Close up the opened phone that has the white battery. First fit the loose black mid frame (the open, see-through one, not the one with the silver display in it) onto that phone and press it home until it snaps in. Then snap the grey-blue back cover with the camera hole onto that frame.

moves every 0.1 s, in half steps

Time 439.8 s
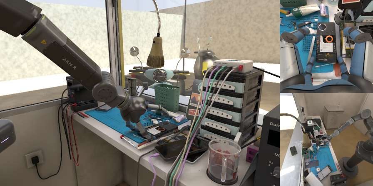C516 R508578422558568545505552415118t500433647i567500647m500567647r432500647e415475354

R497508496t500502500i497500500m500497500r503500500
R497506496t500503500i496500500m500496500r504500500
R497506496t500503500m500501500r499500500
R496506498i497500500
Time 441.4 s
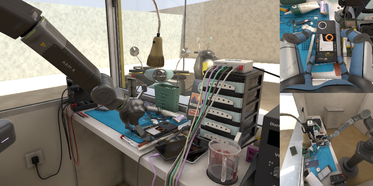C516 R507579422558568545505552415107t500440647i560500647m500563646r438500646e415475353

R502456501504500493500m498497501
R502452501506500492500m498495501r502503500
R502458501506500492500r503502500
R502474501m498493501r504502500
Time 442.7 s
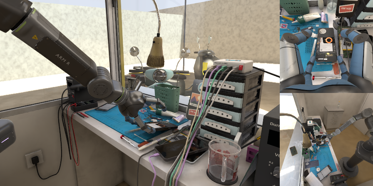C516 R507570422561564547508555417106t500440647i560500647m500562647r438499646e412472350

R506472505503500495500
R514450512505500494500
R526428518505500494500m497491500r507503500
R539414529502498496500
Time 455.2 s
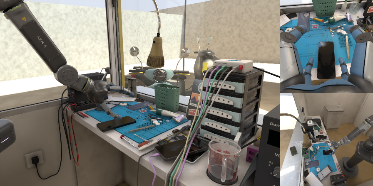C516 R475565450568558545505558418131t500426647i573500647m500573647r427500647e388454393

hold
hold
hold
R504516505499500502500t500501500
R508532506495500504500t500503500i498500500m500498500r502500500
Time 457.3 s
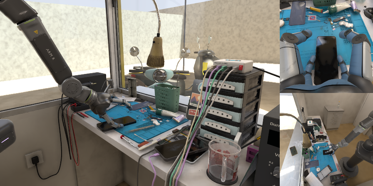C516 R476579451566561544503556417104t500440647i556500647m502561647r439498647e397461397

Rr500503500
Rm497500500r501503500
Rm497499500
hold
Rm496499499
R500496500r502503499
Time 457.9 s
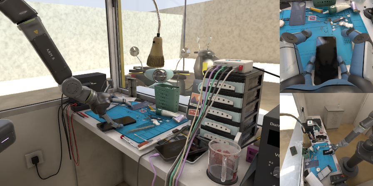C516 R476578451566561544503556417106t500440646i561500647m501562647r438499647e397461397

R499492502
R501482507
R502472517m497497500r504503500
R507464533m498496501
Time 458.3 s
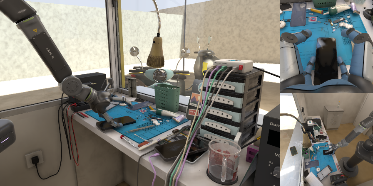C516 R476576451566561544503556417108t500440646i561500647m499564646r436501646e396460397

R511462551500498500500r505502501
R514468573500496500500m499494501r506501501
R513478591500494500500e488512544
R511488608500492500500m499493500r507501500
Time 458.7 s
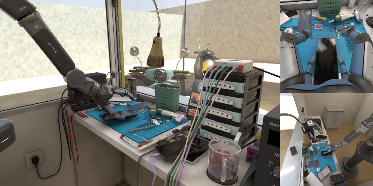C516 R478571461565561545505556417108t500440646i561500647m499563647r437500646e393460400

R508494617500492500500
R508498622500492500500m499493500
R510500623500492500500
R515502617500492500500m498493501r507502501
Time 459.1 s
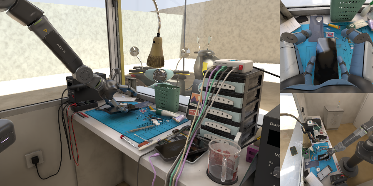C516 R479571480563561548508556417107t500439646i561500647m501562646r438500646e393465410

R524504605500492500500
R533508587m497493500
R541512569
R537512549m497493500
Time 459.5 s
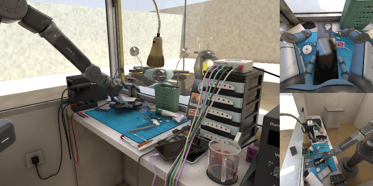C516 R483572494561562550511556418106t500439646i561500647m501562647r438499647e395472418

R528510533m497493500r507503500
R518504516
R510502507
hold
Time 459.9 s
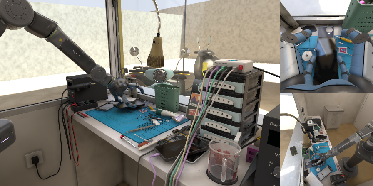C516 R488573500561561550511556418106t500439646i561500647m501561647r438499647e397477421

Rr507504499
hold
Rm496493500r507504499
hold
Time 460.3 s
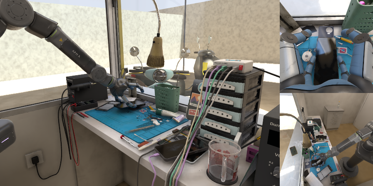C516 R488573500561561550511556418106t500439646i561500647m501561647r439499646e397477421

Rr508504500
Rm496492500
hold
R502500501
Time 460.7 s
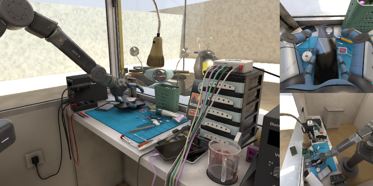C516 R488573500561561550511556418106t500439646i561500647m501561647r439499646e397477421

R510500507501500498500r508505500
R522500518
R540500532505500496500m495492499
R552500543505498494500r508505501
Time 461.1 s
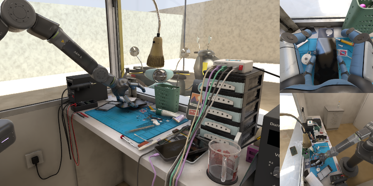C516 R490574501561561550512556418106t500439646i561500647m501561647r439500646e398479422

R559502547508498493500
R555506545m495492500
R542512536505500496500r509505500
R529516527
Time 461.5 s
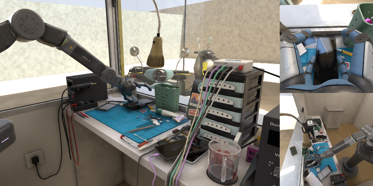C516 R499574509563557553514559420106t500439646i561500647m500561646r438500647e403488425

R518518514r510505500
R510516507
R505514503m495491500
R502508501t500496500i503500500m495494501r507505500
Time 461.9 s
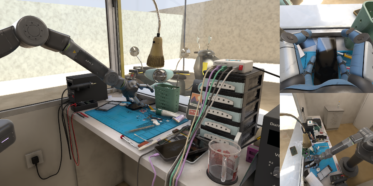C516 R502577511564556553514559420106t500439646i561500647m500562646r438500647e404492426

Rt500492500i508500500m495500501r501505501
Rm495502501r499505501
Rm495503501r498505500
Rm495503501r498504500
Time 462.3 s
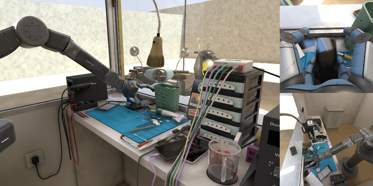C516 R502577511564556553515559421115t500432646i568500647m499564647r436501648e404492426

Rt500499500m496503500r498503500
Rm498502500r497503500
Rm499502499r496503499
Rr495503499
Rm500502499r494502499
Rm501503499r494502499
R498506499r493502499
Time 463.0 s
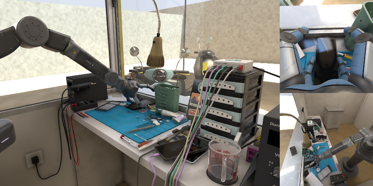C516 R502577511564556553514559421121t500431646i569500647m497568647r435501647e405493426

Rm502502500r492502499
Rm502502500
Rm502500500r491501499
hold
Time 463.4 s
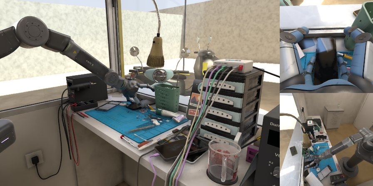C516 R502577511564556553514559421122t500431646i569500647m500570647r434501647e405493426

Rr490501498
R497500501r490501498
R497492501t500501500i499500500m500499500
R497482501
R498476499496500503500t500503500i498500500m500497500r499500500
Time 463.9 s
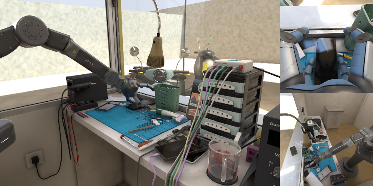C516 R502576511564556553514559421121t500432646i568500647m500569646r427501646e404492426

R500476500495500504500t500503500i496500500m500495500r507499501
R500480500495500506500t500505501i493500501m500493501r512499502
R499488502495500506500t500501500i498500500m500498500r503499500
R500492500495500506500t500502500i496500500m500496500r504500500
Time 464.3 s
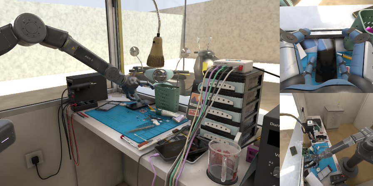C516 R502573511562559552513557419112t500436647i563500647m500563647r435500647e403490427

R500496500494500508500r504500500
R500498500494500508500t500502500i496500500m500495500
R500498500494500508500t500503500i496500500r504500500
R500498500494500508500t500504500i496500500m500495500r504500500
